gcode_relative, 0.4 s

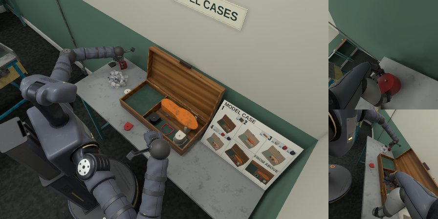R 310 -280 271, 0 0 -100, 34 94 0, 76, tips 15 1 125, 21 92 126, 4 93 126, -12 93 122, -27 92 108. L 588 532 39, 0 0 -100, -25 -97 0, 47, tips 15 -16 124, 24 -78 125, 6 -78 125, -10 -40 64, -22 -40 57. Base. Camera 114 -636 1122, 36 47 -81, 80 -60 0

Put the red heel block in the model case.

T2 G91 G1 X0.0 Y-0.2 Z60.5 A0.0 B0.0 C0.0 S31.5
T2 M100 (thumb) 0.0 -1.2 -0.3
T2 M100 (index) -0.3 3.0 -0.6
T2 M100 (middle) 0.5 3.0 -0.3
T2 M100 (ring) 0.1 0.1 -3.8
T2 M100 (little) 1.1 -1.0 -2.5
